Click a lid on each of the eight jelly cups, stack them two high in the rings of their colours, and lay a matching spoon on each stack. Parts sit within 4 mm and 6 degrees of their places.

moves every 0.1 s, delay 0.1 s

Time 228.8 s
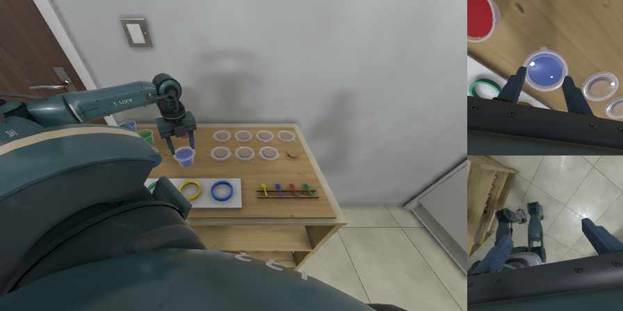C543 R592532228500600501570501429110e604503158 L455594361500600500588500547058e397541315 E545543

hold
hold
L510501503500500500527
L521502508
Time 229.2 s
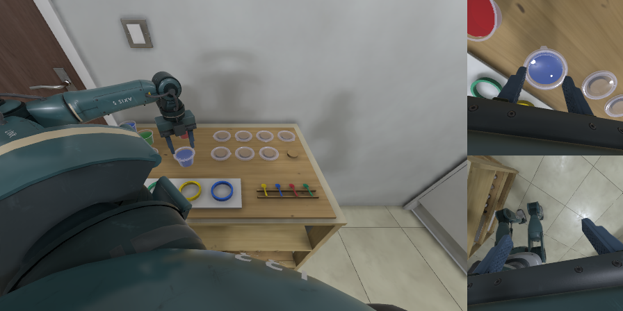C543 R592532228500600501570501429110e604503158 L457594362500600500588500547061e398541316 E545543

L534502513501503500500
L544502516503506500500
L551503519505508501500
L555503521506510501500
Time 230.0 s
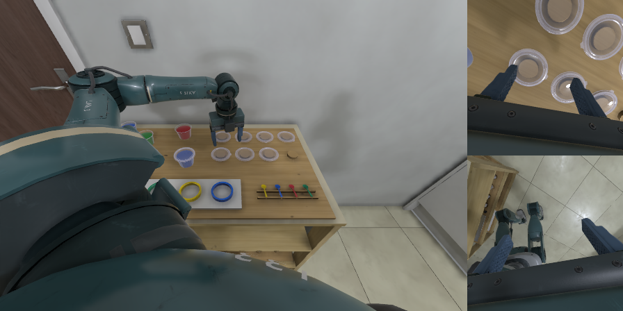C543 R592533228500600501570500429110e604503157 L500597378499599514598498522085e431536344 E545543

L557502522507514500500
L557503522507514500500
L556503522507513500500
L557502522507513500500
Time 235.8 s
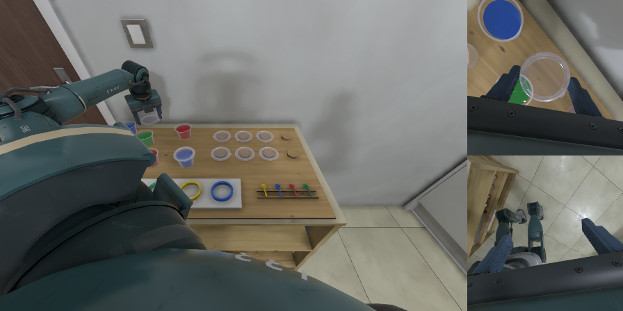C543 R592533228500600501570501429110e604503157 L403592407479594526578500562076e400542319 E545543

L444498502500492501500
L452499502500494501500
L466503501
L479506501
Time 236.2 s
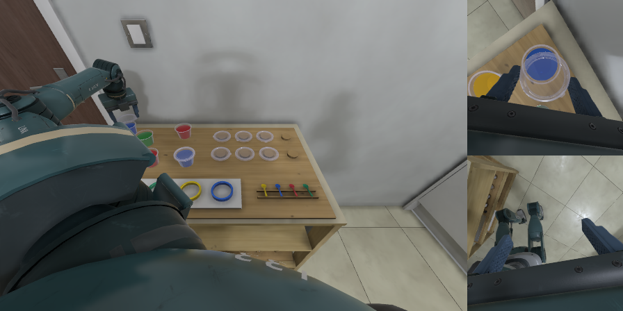C543 R592533228500600501570501429110e604503157 L382592407477594524573500569076e400541319 E545543

L491504501
hold
hold
L500500500
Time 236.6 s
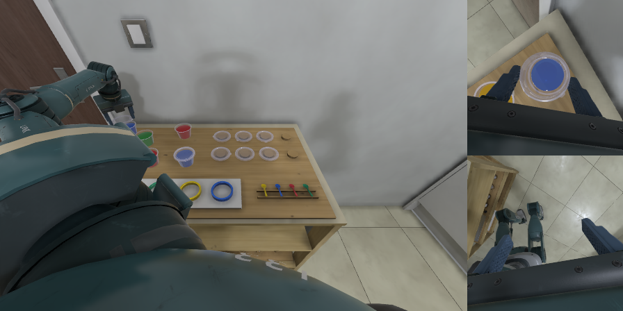C543 R592533228500600501570501429110e603503157 L380593407476594525573500569076e400541320 E545543

L500502500
L502510502
L504517504
L504517503
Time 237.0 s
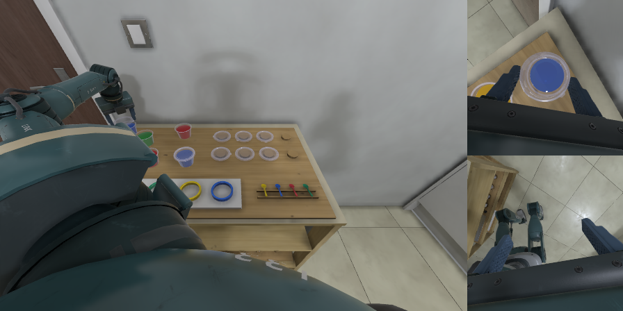C543 R592533228500600501570501429110e604503157 L381597408476594524573500569076e401541321 E545543

L502513501
hold
L500502500
R500500500
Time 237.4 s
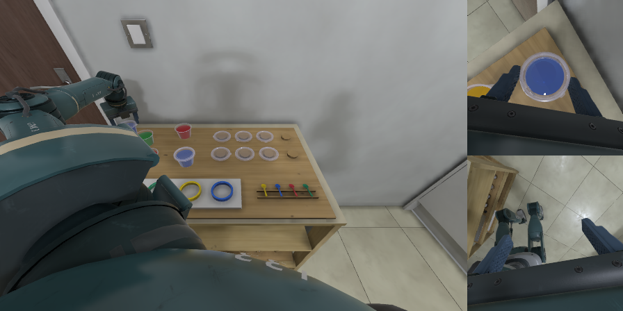C543 R592533228500600501570501429110e603503158 L381601409476594525573500569076e401541321 E545543

hold
L500501500500500500507
hold
hold
hold
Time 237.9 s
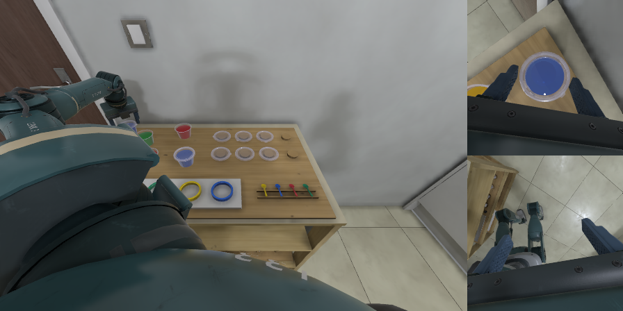C543 R592533228500600501570500429110e604503157 L381601409476594525573500569083e401541321 E545543

L500498500
L499493502
L498488502
L498491501
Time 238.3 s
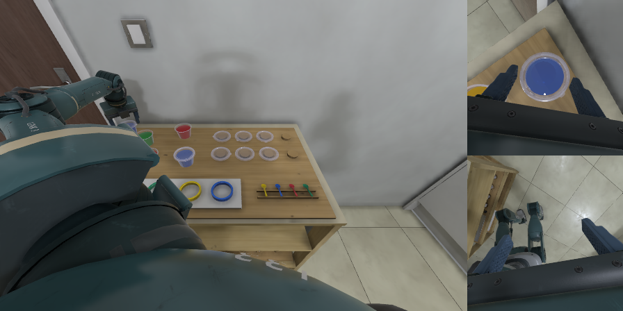C543 R592533228500600501570501429110e604503157 L381599409476594525573500569083e402541321 E545543

L499497501
hold
hold
L500500499500500500475
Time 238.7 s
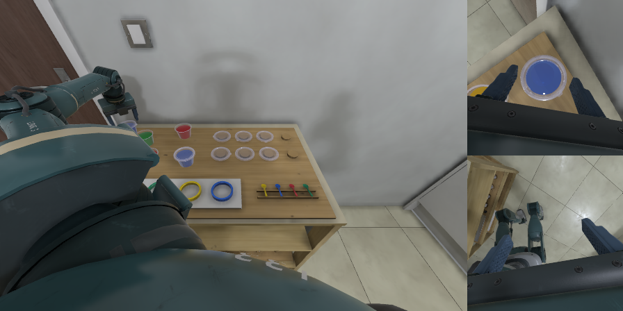C543 R592533228500600501570501429110e604503157 L381597409476594525573500569083e402540322 E545543

hold
hold
hold
hold
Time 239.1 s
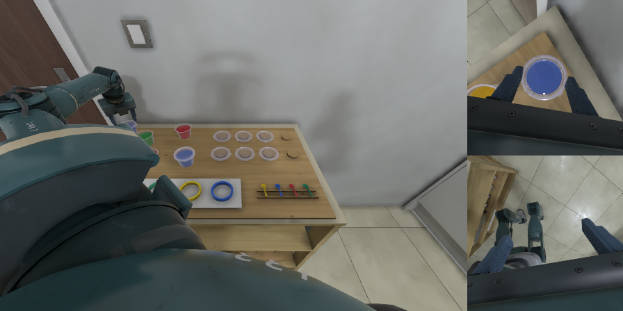C543 R592533228500600501570501429110e604503157 L381597409476594525573500569059e402540321 E545543

hold
L500501501
L498505502
L497509503
L497511503
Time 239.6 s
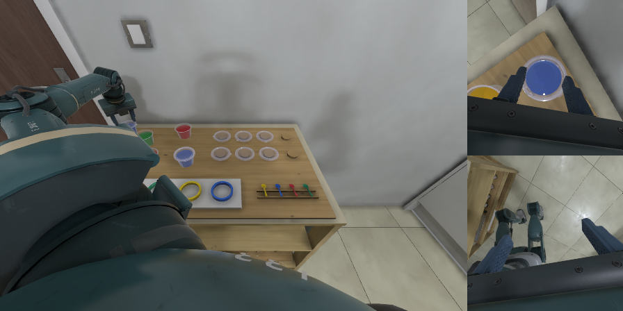C543 R592533228500600501570501429110e603503158 L380598410476594525573500569058e402540322 E545543

L497514502
L497514502
hold
L497507502
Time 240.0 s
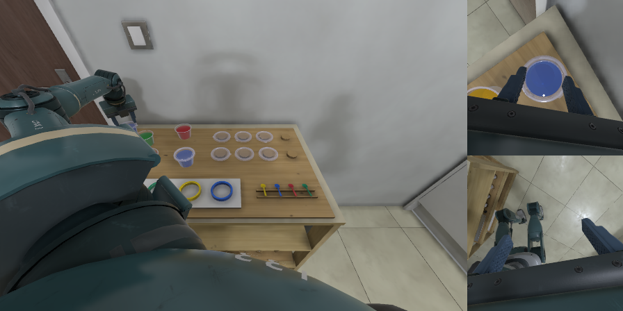C543 R592533228500600501570501429110e603503158 L380599411477594526573499569058e402540324 E545543

L498501501e500505499
L499492501e499505499
L499486500e499500499
L500488499
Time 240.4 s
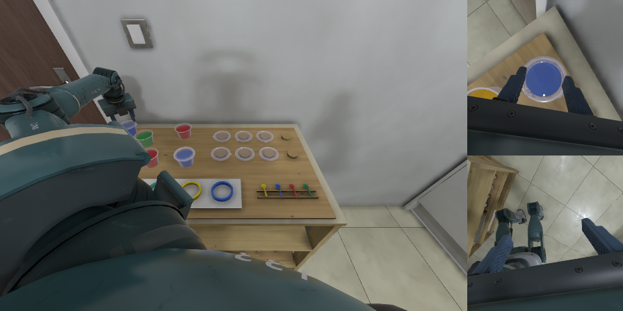C543 R592533228500600501570500429110e604503157 L380597410477594525573500569058e402541322 E545543

hold
hold
hold
L510499499500500500527
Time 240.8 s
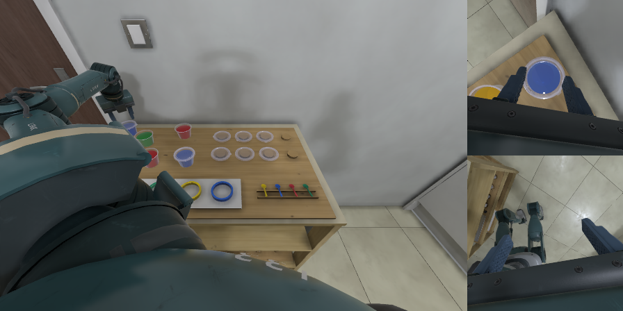C543 R592533228500600501570500429110e604503157 L380595410476594525573500569058e402541322 E545543

L522499499
L536500498499500499500
L547501496498500498500
L555501495497500497500
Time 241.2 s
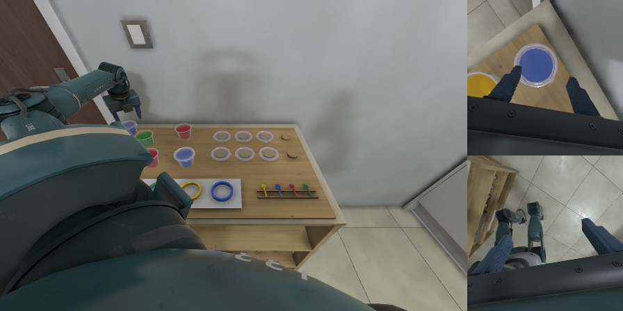C543 R592533228500600501570500429110e604503157 L392595409477594524573500569081e402541321 E545543

L559500495496500496500
L561500495495500495500
L561501494495500495500
L561501494495500495500
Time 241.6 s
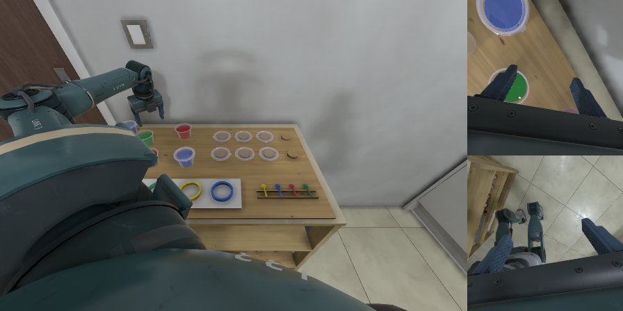C543 R592533228500600501570500429110e604503157 L418594407483597518573500569085e406539326 E545543

L561501494495500495500
L561501495495500495500
L562500495495500495500
L561500494495500495500
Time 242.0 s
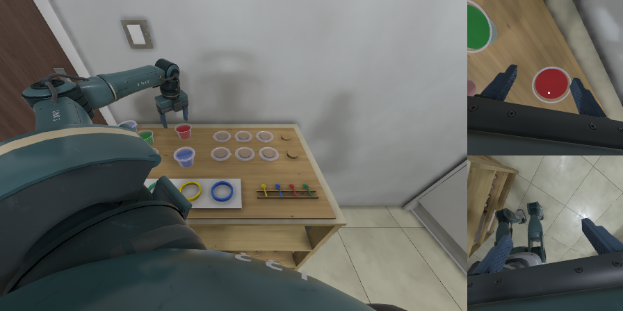C543 R592533228500600501570500429110e604503157 L444594404489599511573500569085e415538335 E545543

L561500494495500495500
Re500500501 L561501495495500495500e531493519
L560502495496500495500e532493518
L553506495497500496500e530497515
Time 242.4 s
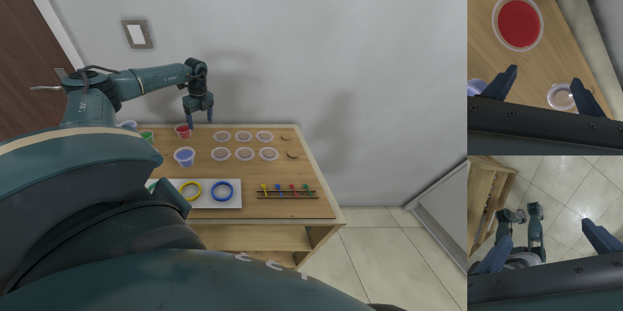C543 R592533228500600501570500429110e604503157 L471594402496600503573500569085e428535343 E545543

L542514495497500497500e527500512
L526517498
L511516499
L502510499
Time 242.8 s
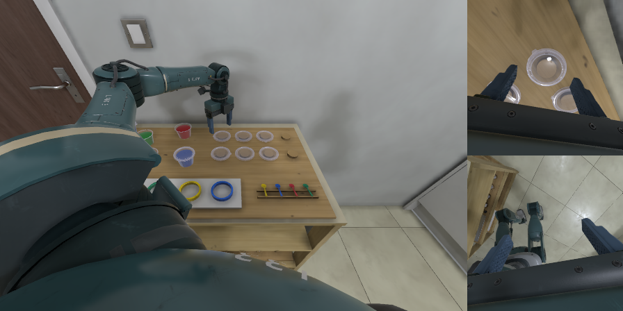C543 R592533228500600501570501429110e603503157 L487599400500600500572500569085e436535347 E545543

L500503500
hold
hold
hold
L500509500
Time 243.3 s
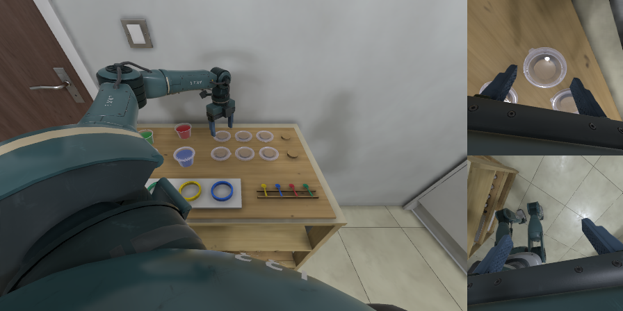C543 R592533228500600501570501429110e604503157 L487601400500600500573500569085e436536347 E545543

L500517500
L500518500
L500513500
L500507499
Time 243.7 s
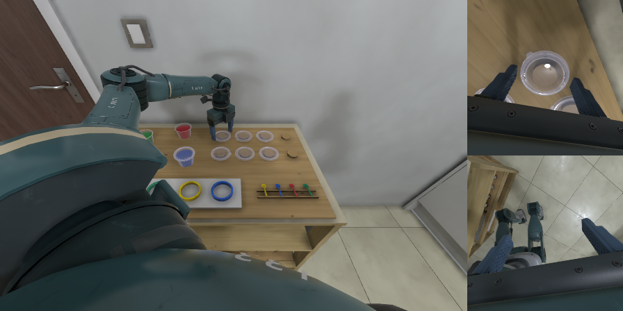C543 R592533228500600501570501429110e604503157 L487608400500600500573500569085e437538347 E545543

hold
L499500500
hold
hold
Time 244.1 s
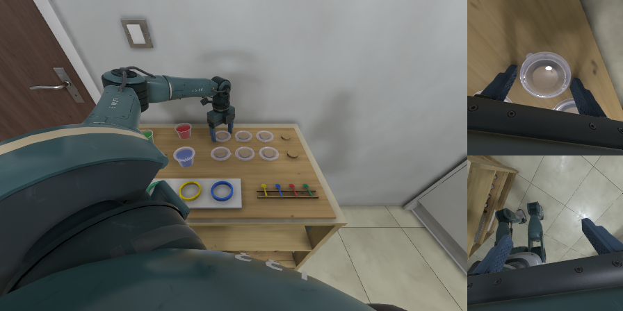C543 R592533228500600501570501429110e604503157 L487608400500600500573500569085e437538347 E545543

hold
L500500500500500500497
L500500500500500500496
hold
L500500500500500500497
hold
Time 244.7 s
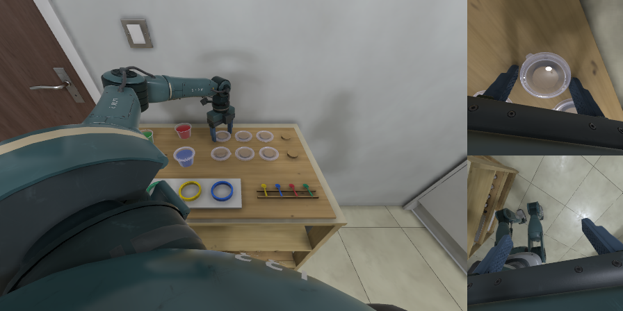C543 R592533228500600501570501429110e604503157 L487608400500600500573500569078e437538347 E545543

L500500500500500500497
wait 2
L499496500
L498488500
L490480501
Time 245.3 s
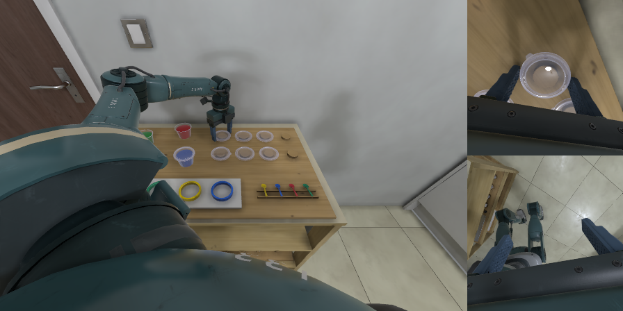C543 R592533228500600501570501429110e604503157 L487606400500600500573500569077e436537347 E545543

L478475503
L464477504
L454483505
L449487505
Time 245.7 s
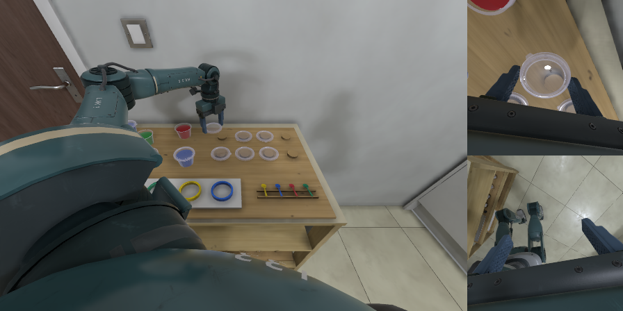C543 R592533228500600501570501429110e604503157 L472597402500600501573499569077e427536342 E545543

L447489505
L450490505
L457493504
L467498503
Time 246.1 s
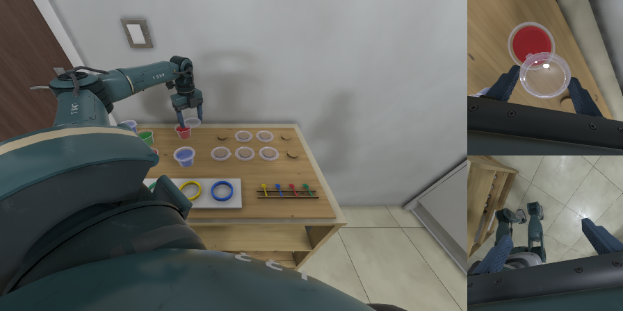C543 R592533228500600501570501429110e604503157 L451593404501600500573499569077e417537337 E545543

L478502502
L488504501
hold
hold
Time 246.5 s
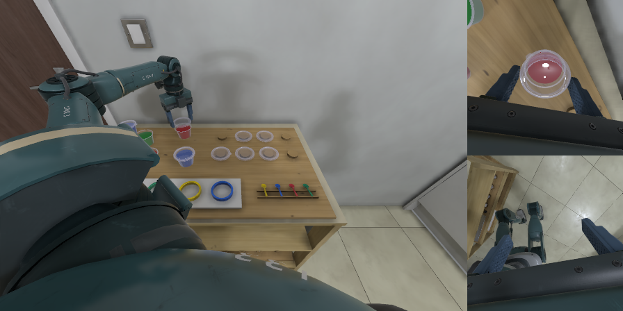C543 R592533228500600501570501429110e604503157 L445594404500600500573499569077e415537335 E545543

hold
hold
L500508500
L500515499
L500515499
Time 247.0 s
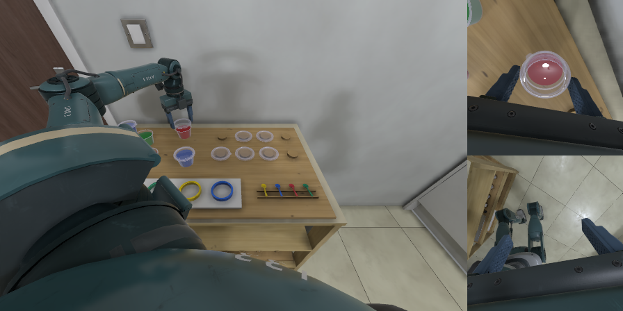C543 R592533228500600501570501429110e604503157 L445597404500600500573500569077e415538335 E545543

L500510500
L500505500
hold
hold
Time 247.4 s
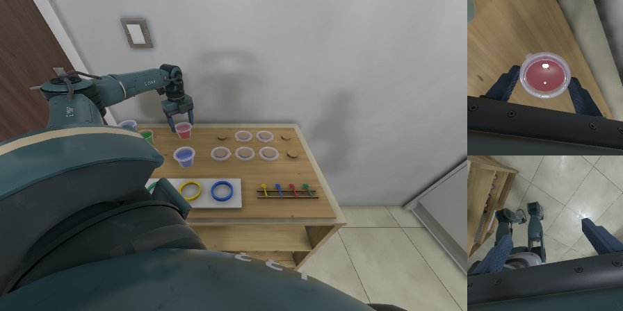C543 R592533228500600501570501429110e604503158 L445600404500600501573500569077e415538335 E545543

hold
L500501500499500500506
hold
hold
hold
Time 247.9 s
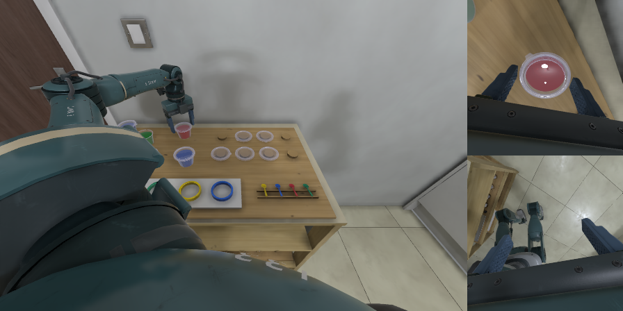C543 R592533228500600501570501429110e604503157 L445600404500600500573500569083e416538336 E545543

L500496500
L500491500
L500491500
L500495500
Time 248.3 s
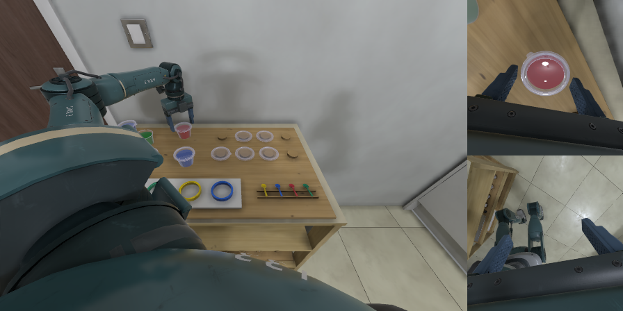C543 R592533228500600501570501429110e604503157 L445597404500600500573500569083e416538335 E545543

hold
hold
L500500500501500500475
hold
L500500500500500500500
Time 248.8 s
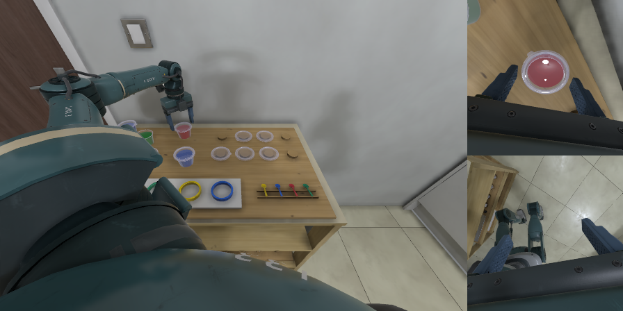C543 R592533228500600501570501429110e604503157 L445597404500600500573500569083e415538335 E545543

hold
L501500500
hold
hold
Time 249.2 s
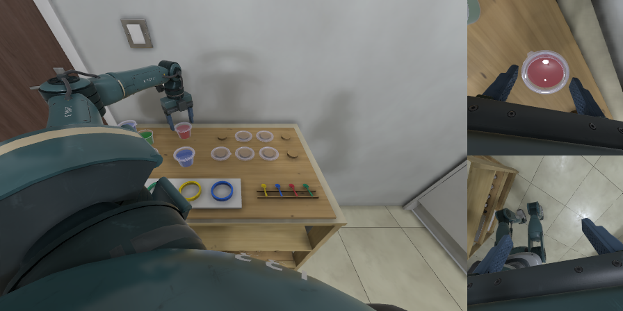C543 R592533228500600501570501429110e604503157 L445597404500600500573500569073e415538335 E545543

hold
hold
hold
L500501500
L500505500
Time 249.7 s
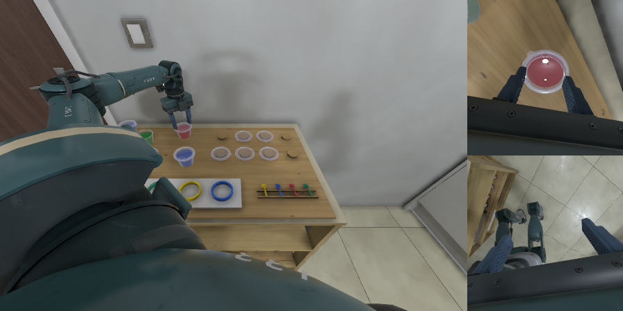C543 R592533228500600501570501429110e604503157 L445597404500600500573500569058e415538335 E545543

L500509500
L500512500
L499515500
L499515500
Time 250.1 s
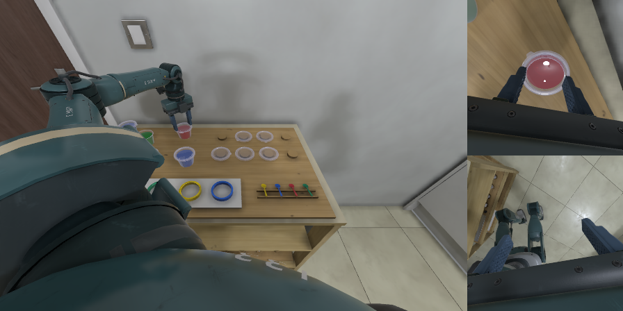C543 R592533228500600501570501429110e603503158 L445599405501600501572499569058e415538336 E545543

L499513500
L499507500
L499500500
L500492500
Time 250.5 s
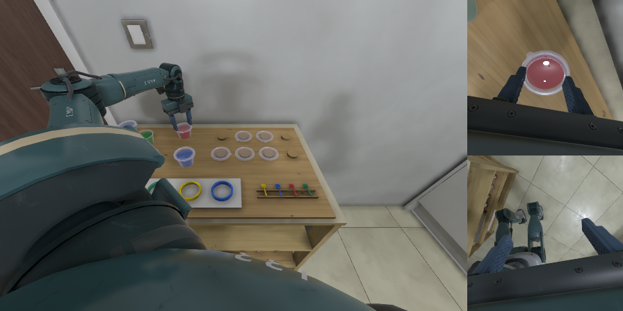C543 R592533228500600501570501429110e604503157 L445598404500600500573500569058e415538335 E545543

L500485500
L500487499
hold
hold
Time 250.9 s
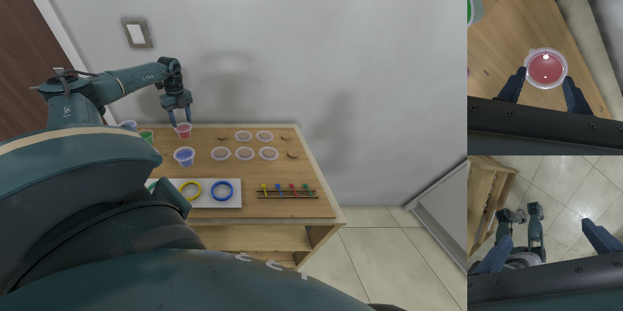C543 R592532228500600501570501429110e604503158 L445594404500600500573500569058e415537335 E545543

hold
L510501500500500500527
L521502499500498500500
L534503498500493500500
